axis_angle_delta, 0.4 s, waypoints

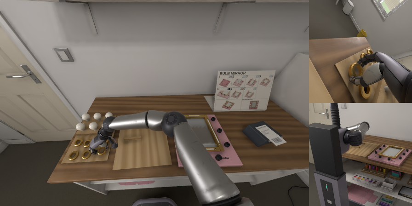R 383 271 31, -1 0 -100, -30 95 0, 38, tips 13 14 104, 20 64 105, 5 65 105, -8 34 52. Base. Head -3 43. Camera 134 -4 599, 73 -4 -68, -5 -100 0

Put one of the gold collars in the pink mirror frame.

position: 0.0 0.0 1.4; rotation: 0.01 0.80 -0.61 0.1; gripper: 2.5; thumb: 0.0 0.4 0.0; index: -0.1 -0.3 0.0; middle: 0.0 -0.2 0.0; ring: 0.0 0.1 -0.3
base: 0.0 0.0 0.0
head: 0.1 0.2
